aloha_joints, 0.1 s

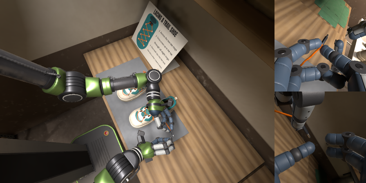R joints -16 -27 116 -12 -36 39, 507 -172 228, 99 -14 3, -7 -33 94, 15, tips 0 -16 130, 12 15 131, -12 15 130. L joints -15 19 67 85 -103 34, 525 -124 210, 10 -88 -46, -83 -32 44, 0, tips 0 8 145, 12 -6 145, -12 22 98. Torso joints 743. Base. Camera 361 -136 800, 19 37 -91, 89 -45 0
[-0.253, 0.329, 1.173, 1.490, -1.790, 0.601, 0.00, 0.000, 0.008, 0.145, 0.012, -0.006, 0.145, -0.012, 0.022, 0.098, -0.281, -0.466, 2.019, -0.213, -0.622, 0.684, 0.12, 0.000, -0.016, 0.130, 0.012, 0.015, 0.131, -0.012, 0.015, 0.130, 0.743, 0.000, 0.000, 0.000]

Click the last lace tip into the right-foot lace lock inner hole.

[-0.257, 0.319, 1.208, 1.401, -1.789, 0.516, 0.00, 0.000, 0.008, 0.145, 0.012, -0.005, 0.145, -0.012, 0.021, 0.098, -0.279, -0.449, 2.029, -0.136, -0.676, 0.694, 0.12, 0.000, -0.016, 0.129, 0.012, 0.015, 0.130, -0.012, 0.016, 0.130, 0.743, 0.000, 0.000, 0.000]
